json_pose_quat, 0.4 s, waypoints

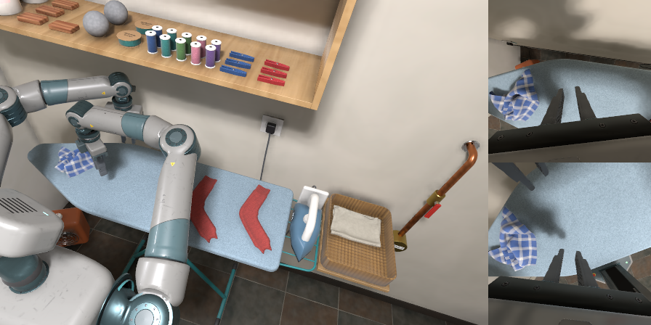R 515 206 980, 2 4 -100, -56 -83 -4, 29. L 694 195 981, -1 4 -100, 27 -96 -4, 28. Base. Camera -84 -403 1844, 69 10 -72, 26 -96 11
{"right": {"position": [0.515, 0.206, 0.980], "rotation": [0.020, -0.956, 0.293, -0.006], "gripper": 0.029}, "left": {"position": [0.694, 0.195, 0.981], "rotation": [0.022, -0.991, -0.135, 0.002], "gripper": 0.028}, "base": [0.000, 0.000, 0.000]}

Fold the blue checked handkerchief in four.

{"left": {"position": [0.693, 0.195, 0.982]}, "base": [-0.001, 0.087, 0.000]}
